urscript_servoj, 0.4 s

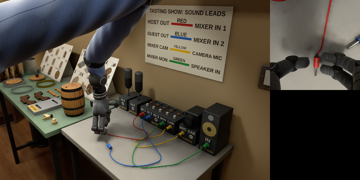R joints 113 13 -129 115 -47 1 -31, 663 32 27, 10 8 -99, -78 -62 -13, 24, tips 0 -23 158, 15 23 160, -15 23 160. Torso joints 704. Camera 195 -773 595, 59 72 -37, 77 -63 0
servoj([1.9737, 0.2216, -2.2517, 2.0091, -0.8262, 0.0160, -0.5410])
rq_move(215)
set_thumb([0.000, -0.023, 0.158])
set_index([0.015, 0.023, 0.160])
set_middle([-0.015, 0.023, 0.160])
set_torso([0.704])

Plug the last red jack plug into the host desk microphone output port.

servoj([1.9073, 0.2404, -2.2174, 1.9942, -0.8689, -0.0293, -0.5650])
rq_move(220)
set_thumb([0.000, -0.021, 0.158])
set_index([0.015, 0.020, 0.159])
set_middle([-0.015, 0.020, 0.159])
